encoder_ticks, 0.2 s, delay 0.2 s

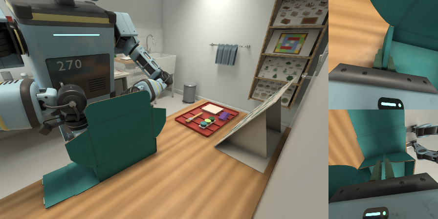R joints 83 37 -88 112 68 -86 170, 401 -139 69, 1 0 -100, -100 7 -1, 11. L joints 54 28 -72 113 12 -85 67, 447 84 27, 56 -5 -82, -11 -99 -2, 9. Torso joints 479. Base. Camera 854 -231 442, -63 63 -45, 71 71 1
2996,2470,1046,3322,2819,1074,3980,11,2658,2370,1232,3338,2186,1086,2812,9,479,0,0,2048

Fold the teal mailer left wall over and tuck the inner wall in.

2985,2469,1038,3309,2817,1084,3969,14,2646,2361,1216,3312,2139,1100,2820,0,478,0,0,2048
